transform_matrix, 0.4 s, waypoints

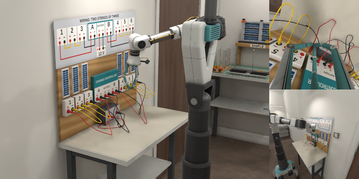R 571 -333 992, 11 1 -99, 0 100 0, 3, tips 0 -12 199, 3 2 198, -5 5 199. Base. Camera -625 1631 1631, 49 -83 -27, -86 -51 0
matrix: -0.994 -0.004 0.105 0.571 -0.004 1.000 0.005 -0.333 -0.105 0.005 -0.994 0.992; gripper: 0.003; thumb: 0.000 -0.012 0.199; index: 0.003 0.002 0.198; middle: -0.005 0.005 0.199
base: 0.000 0.000 0.000

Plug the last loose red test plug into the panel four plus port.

matrix: -0.987 0.110 0.118 0.601 0.109 0.994 -0.015 -0.348 -0.119 -0.002 -0.993 0.968; gripper: 0.000; thumb: 0.000 -0.005 0.197; index: -0.003 -0.001 0.196; middle: 0.003 -0.002 0.195
